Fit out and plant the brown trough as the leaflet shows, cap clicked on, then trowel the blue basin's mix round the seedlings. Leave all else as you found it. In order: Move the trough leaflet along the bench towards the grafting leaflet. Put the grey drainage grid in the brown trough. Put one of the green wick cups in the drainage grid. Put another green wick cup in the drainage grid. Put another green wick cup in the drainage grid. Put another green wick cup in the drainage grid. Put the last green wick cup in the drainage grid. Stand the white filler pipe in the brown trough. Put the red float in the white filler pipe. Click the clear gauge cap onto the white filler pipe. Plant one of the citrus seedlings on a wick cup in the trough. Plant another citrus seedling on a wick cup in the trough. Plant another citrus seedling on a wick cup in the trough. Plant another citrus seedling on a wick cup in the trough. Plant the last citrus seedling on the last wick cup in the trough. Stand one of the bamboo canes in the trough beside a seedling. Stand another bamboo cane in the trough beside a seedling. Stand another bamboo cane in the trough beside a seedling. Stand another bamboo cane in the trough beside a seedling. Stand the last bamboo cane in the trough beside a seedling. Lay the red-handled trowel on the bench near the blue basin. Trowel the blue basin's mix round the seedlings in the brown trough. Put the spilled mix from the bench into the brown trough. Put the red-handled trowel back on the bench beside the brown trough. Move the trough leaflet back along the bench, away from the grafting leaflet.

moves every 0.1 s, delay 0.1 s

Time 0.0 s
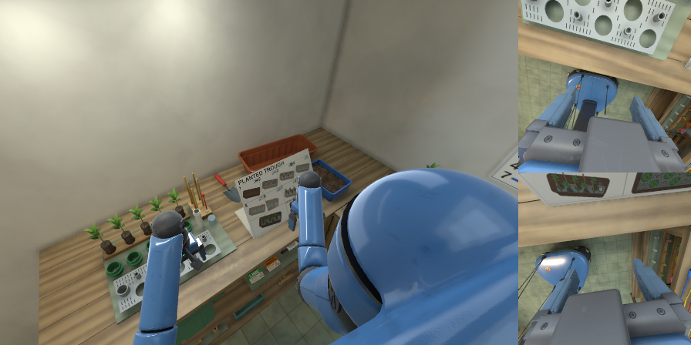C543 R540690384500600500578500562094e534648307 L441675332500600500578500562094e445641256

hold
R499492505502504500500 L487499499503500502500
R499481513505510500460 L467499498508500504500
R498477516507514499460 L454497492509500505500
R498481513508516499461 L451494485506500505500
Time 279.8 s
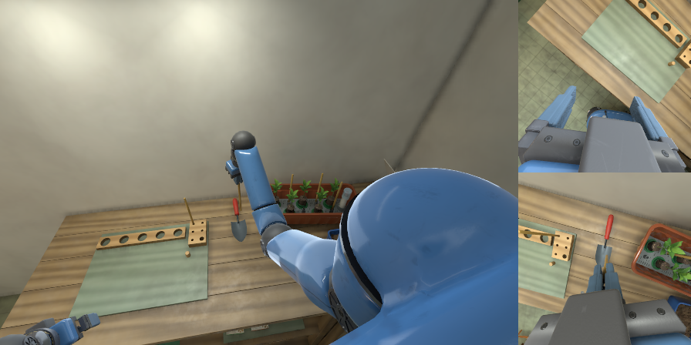C543 R480657411486597522585500553008e512633329 L385660284474591533579500562094e442654215

R553496499500514499500
R553498499501514499500
R553499499502514500500
R553500499502513500500
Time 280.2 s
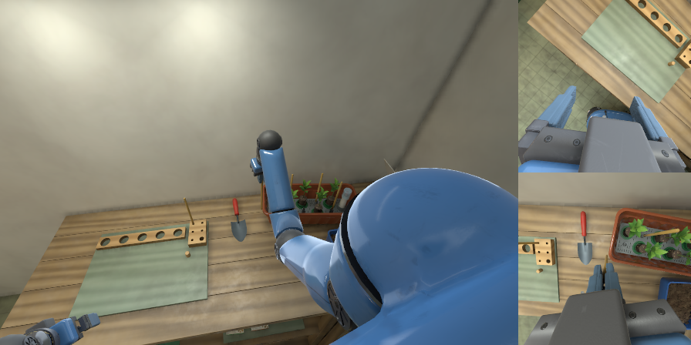C543 R503655410491596526594500533008e522637327 L385660284474591533579500562094e441654215

R553500499501513500500
R553501499500514500500
R552503502499513500500
R550506507497512500500
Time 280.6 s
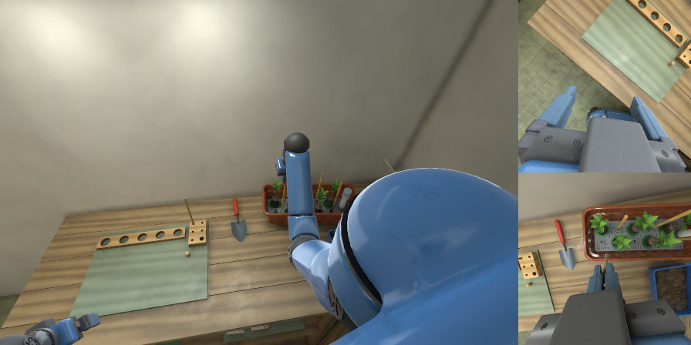C543 R527655410496596529599500513008e531640324 L385660284474591533579500562094e442654215

R546511516497512500500
R540518525499511499500
R531526529500509499500
R522530528501507499500
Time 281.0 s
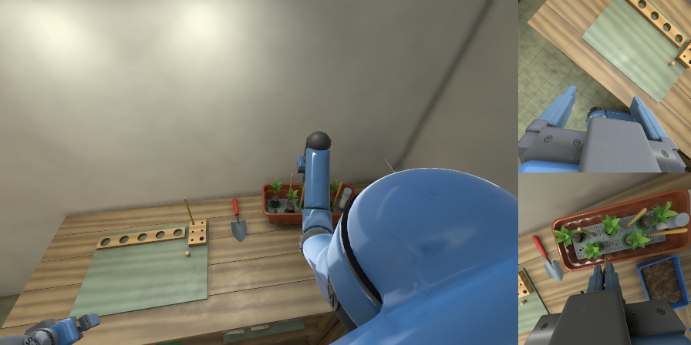C543 R548661417501597525600500495008e538636329 L385660284474590534579500562094e441654215

R511519516
R503505505501501500500
hold
hold
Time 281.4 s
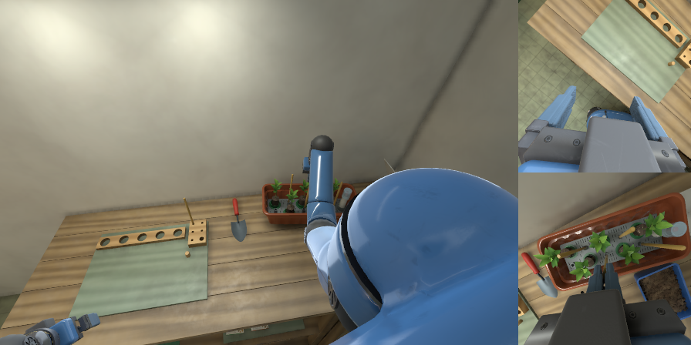C543 R554669424503597525599500488008e541633332 L385660284474591533579500562094e441654214

hold
hold
R499501500
R499501500
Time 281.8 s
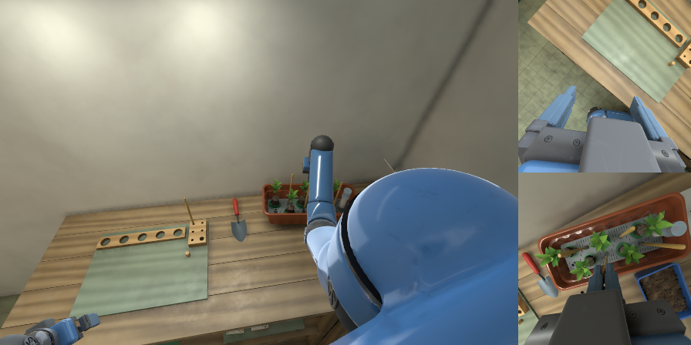C543 R554669424503597526599500488008e541633333 L385660284474591533579500562094e442654215

hold
R500499500
hold
hold
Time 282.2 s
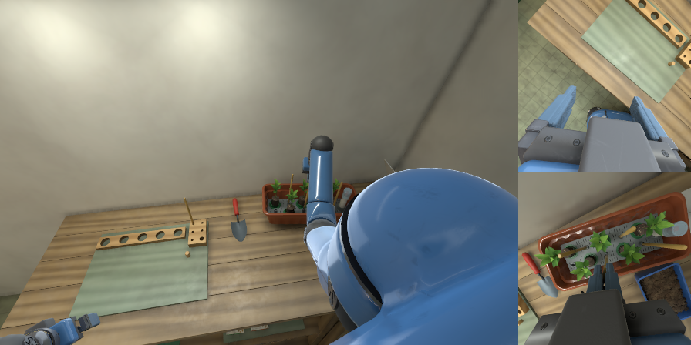C543 R554669424503597526599500488008e541633333 L385660284474591533579500562094e442654215

R500504500
R500509501
R500514501
R500517500
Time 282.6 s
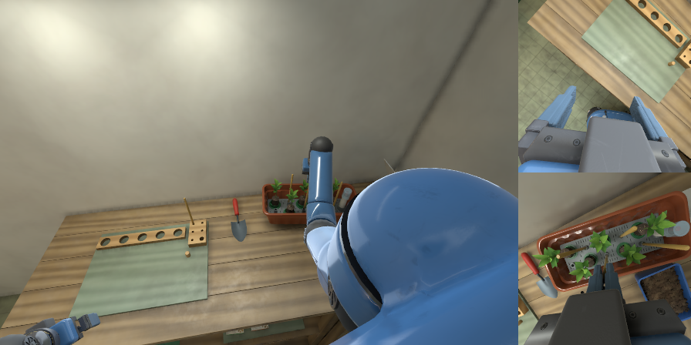C543 R554671424503597525599500488008e541633333 L385660284474591533579500562094e442654215

R500519499
R500517499
R500510500
hold
